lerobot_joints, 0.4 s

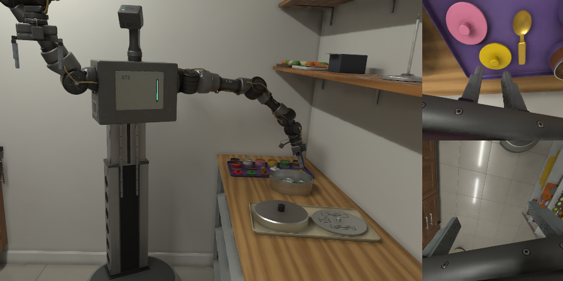R joints -5 147 26 108 -80 57 130, 376 -400 567, 0 0 -100, 0 100 0, 110. L joints 71 88 -128 55 -18 20 119, 264 879 58, 26 22 -94, -64 77 0, 30. Torso joints 849. Base. Camera 1596 -449 624, -85 47 -24, 48 88 5
{"right_j1.pos": -5.2, "right_j2.pos": 146.6, "right_j3.pos": 26.2, "right_j4.pos": 107.6, "right_j5.pos": -79.6, "right_j6.pos": 57.3, "right_j7.pos": 130.1, "right_grip.pos": 100, "left_j1.pos": 71.1, "left_j2.pos": 88.0, "left_j3.pos": -128.4, "left_j4.pos": 54.6, "left_j5.pos": -18.2, "left_j6.pos": 20.0, "left_j7.pos": 119.3, "left_grip.pos": 27, "t1.pos": 848.7, "forward.pos": 0.0, "left.pos": 0.0, "turn_left.pos": 0.0}

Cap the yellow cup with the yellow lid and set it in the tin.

{"right_j1.pos": -5.1, "right_j2.pos": 146.6, "right_j3.pos": 26.3, "right_j4.pos": 107.6, "right_j5.pos": -79.6, "right_j6.pos": 57.3, "right_j7.pos": 130.2, "right_grip.pos": 100, "left_j1.pos": 70.6, "left_j2.pos": 87.9, "left_j3.pos": -128.6, "left_j4.pos": 54.5, "left_j5.pos": -17.6, "left_j6.pos": 20.3, "left_j7.pos": 119.7, "left_grip.pos": 27, "t1.pos": 848.7, "forward.pos": 0.2, "left.pos": 0.0, "turn_left.pos": 0.0}
